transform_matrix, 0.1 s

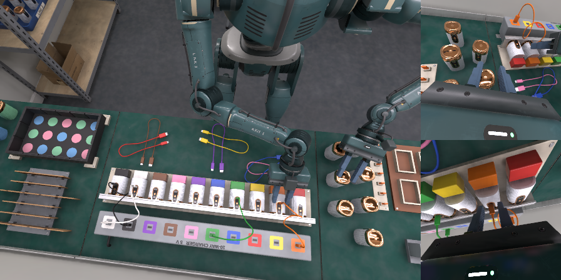R 523 87 78, 64 -1 -76, 1 100 0, 30. L 432 287 104, 80 -25 -54, -30 -95 0, 34. Base. Camera 616 -124 825, -34 -4 -94, -10 99 -1
right matrix: -0.764 0.011 0.645 0.523 0.010 1.000 -0.005 0.087 -0.645 0.002 -0.764 0.078; gripper: 0.030
left matrix: 0.518 -0.300 0.801 0.432 -0.158 -0.954 -0.255 0.287 0.841 0.005 -0.541 0.104; gripper: 0.034
base: 0.000 0.000 0.000

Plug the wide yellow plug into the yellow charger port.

right matrix: -0.761 0.010 0.648 0.524 0.011 1.000 -0.003 0.086 -0.648 0.005 -0.761 0.078
left matrix: 0.518 -0.300 0.801 0.432 -0.158 -0.954 -0.254 0.287 0.841 0.005 -0.542 0.104
